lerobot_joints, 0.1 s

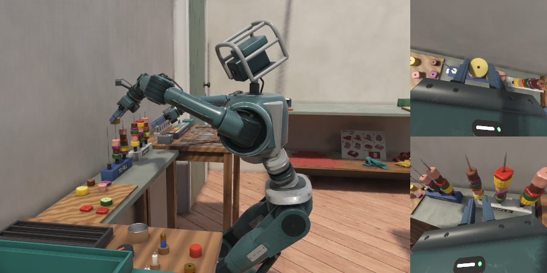R joints 102 80 -99 120 -111 35 28, 528 -281 950, 79 35 -50, 41 -91 -1, 16. L joints 116 8 -101 78 -104 74 73, 609 -13 1021, 68 0 -73, 1 -100 1, 41. Torso joints 259. Base. Camera -26 1418 1264, 17 -96 -21, -99 -17 0
{"right_j1.pos": 101.8, "right_j2.pos": 80.4, "right_j3.pos": -98.8, "right_j4.pos": 120.2, "right_j5.pos": -110.7, "right_j6.pos": 35.0, "right_j7.pos": 28.4, "right_grip.pos": 15, "left_j1.pos": 116.0, "left_j2.pos": 8.5, "left_j3.pos": -100.8, "left_j4.pos": 77.5, "left_j5.pos": -104.3, "left_j6.pos": 73.6, "left_j7.pos": 73.2, "left_grip.pos": 37, "t1.pos": 259.0, "forward.pos": 0.0, "left.pos": 0.0, "turn_left.pos": 0.0}

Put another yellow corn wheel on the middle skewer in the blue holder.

{"right_j1.pos": 101.8, "right_j2.pos": 80.4, "right_j3.pos": -98.8, "right_j4.pos": 120.2, "right_j5.pos": -110.7, "right_j6.pos": 35.0, "right_j7.pos": 28.3, "right_grip.pos": 15, "left_j1.pos": 114.3, "left_j2.pos": 8.9, "left_j3.pos": -102.0, "left_j4.pos": 79.4, "left_j5.pos": -106.4, "left_j6.pos": 72.4, "left_j7.pos": 75.6, "left_grip.pos": 35, "t1.pos": 259.0, "forward.pos": -0.2, "left.pos": -0.1, "turn_left.pos": 0.0}
